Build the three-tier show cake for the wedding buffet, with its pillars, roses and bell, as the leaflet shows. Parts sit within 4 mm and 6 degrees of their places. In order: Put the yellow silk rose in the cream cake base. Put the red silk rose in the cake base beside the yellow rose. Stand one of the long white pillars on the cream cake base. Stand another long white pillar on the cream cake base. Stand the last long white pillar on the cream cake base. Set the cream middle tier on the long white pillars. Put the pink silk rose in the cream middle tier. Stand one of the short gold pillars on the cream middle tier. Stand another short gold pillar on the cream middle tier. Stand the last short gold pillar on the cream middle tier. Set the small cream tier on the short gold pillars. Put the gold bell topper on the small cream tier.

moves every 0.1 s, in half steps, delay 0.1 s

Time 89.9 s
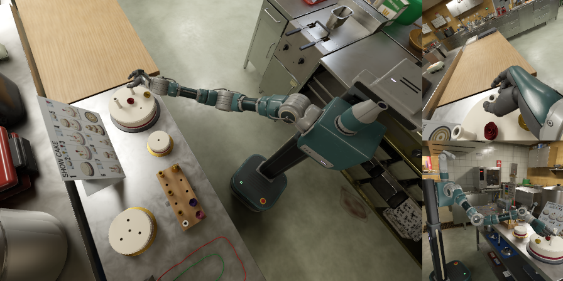C566 R414704419415553494491498600023t515520624i515574626m506543574r490541566l478539559e538700394

R543476437500488500500
R550486420500484500500e534534501
R551492409500482500500e535534499
R551500404500482500500e533534495
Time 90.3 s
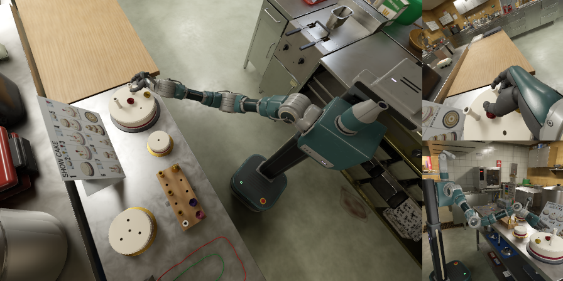C566 R424699404417553485482498598023t515520624i515574626m506543574r490541566l478539559e546708394

R550504401498482501500e530532492
R550506401498482501500e526530490
R549508399500482500500e525528488
R548508401500482500500e523524487
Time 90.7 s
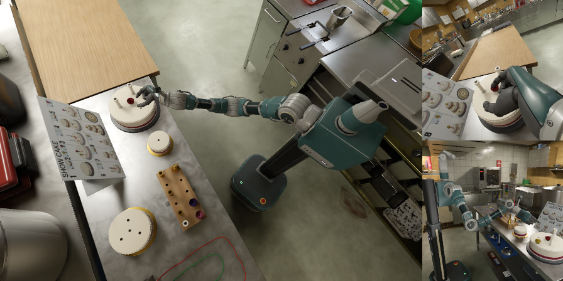C566 R433699385419553476471499596023t515520624i515574626m506543574r490541566l478539559e551713393

R548508401500482500500e520520486
R548510401500482500500e517520485
R547510400500482500500e514518482
R546508402500482500500e509516482
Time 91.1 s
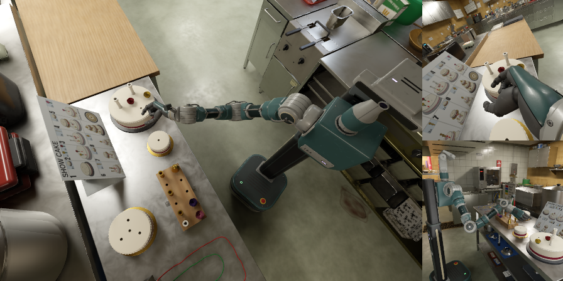C566 R445702360423553465457499590023t515520624i515574626m506543574r490541566l478539559e556719388

R546508402500482500500e508516480
R548508401500484500500e507514477
R548506401500482500500e505514473
R546508402499482498500e502514472
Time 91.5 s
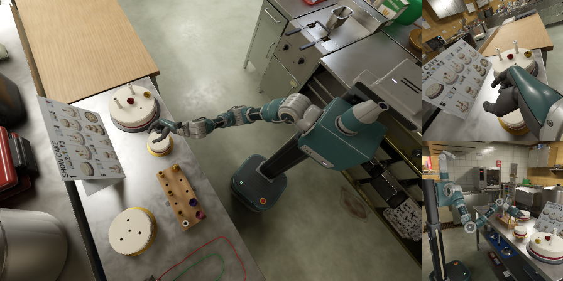C566 R455704338428553455447498584023t515520624i515574626m506543574r490541566l478539559e557723383

R546508402497482499500e501512470
R548508401498482501500e502512468
R548508401500482500500e501512464
R546508402500482500500e499512461
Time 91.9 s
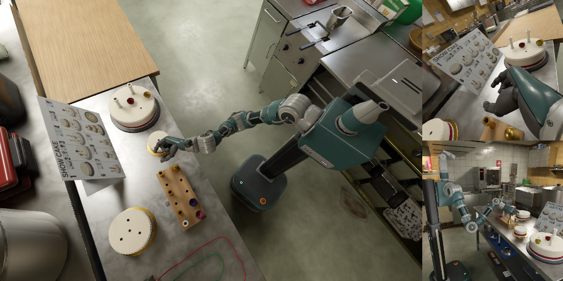C566 R465706316435553446436499577023t515520624i515574626m506543574r490541566l478539559e558726375

R546508402500482500500e500510458
R546508402500484500500e501510455
R548508401500484500500e502508453
R548510401500482500500e502508453
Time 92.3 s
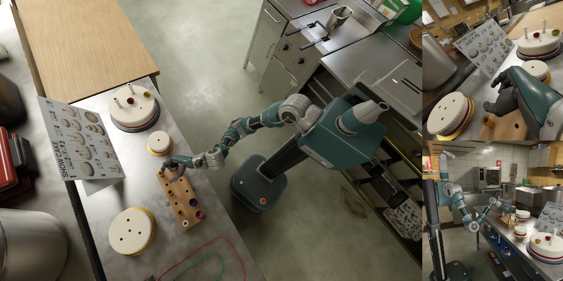C566 R475708294442553438427499568023t515520624i515574626m506543574r490541566l478539559e558728365

R547508404500482500500e503508452
R547508404500482500500e504506449
R546508402500482500500e503504447
R542506408498484501500e503502450
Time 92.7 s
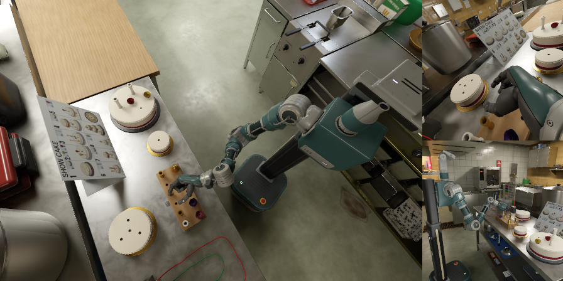C566 R484710275449553432419499559023t515520624i515574626m506543574r490541566l478539559e559729356

R539506419498486501500e503500456
R530504439500488500500
R522502458500492500500
R513500481
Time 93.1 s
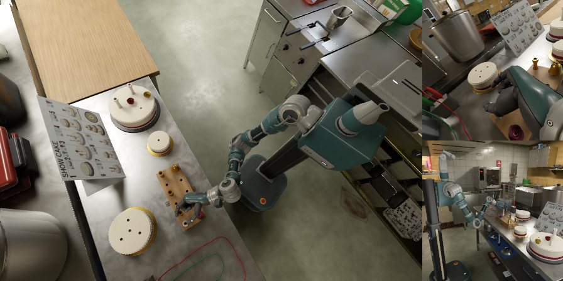C566 R493711256457553427413499550023t515520624i515574626m506543574r490541566l478539559e560730345

hold
hold
hold
R502500499
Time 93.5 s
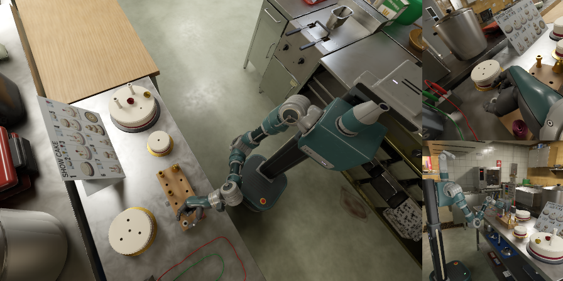C566 R493712255458553426413499549023t515520624i515574626m506543574r490541566l478539559e560730345

hold
R504506498
R503520501499500498500
R503532501
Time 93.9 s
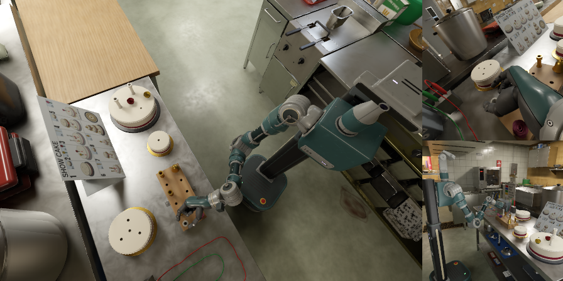C566 R494713254458553426413500549023t515520624i515574626m506543574r490541566l478539559e561730345

R503536501
R503532501e504502513
R503524501
R503514501
